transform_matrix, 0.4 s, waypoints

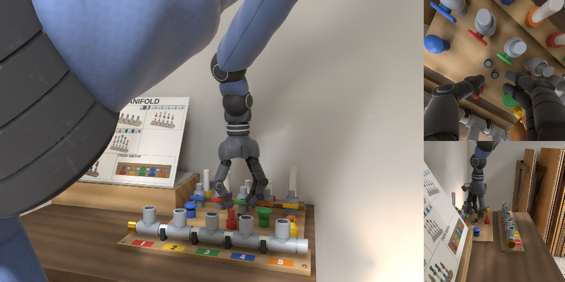R 735 -98 890, 3 -2 -100, 73 -69 4, 38, tips 0 -31 177, 15 30 178, -15 29 178. Camera -35 -471 1168, 85 51 -14, 51 -86 -1
matrix: 0.687 0.726 0.029 0.735 0.727 -0.686 -0.022 -0.098 0.004 0.036 -0.999 0.890; gripper: 0.038; thumb: 0.000 -0.031 0.177; index: 0.015 0.030 0.178; middle: -0.015 0.029 0.178

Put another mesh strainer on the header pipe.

matrix: 0.687 0.726 0.029 0.735 0.726 -0.687 -0.022 -0.098 0.004 0.036 -0.999 0.868; gripper: 0.024; thumb: 0.000 -0.023 0.177; index: 0.015 0.023 0.178; middle: -0.015 0.022 0.178
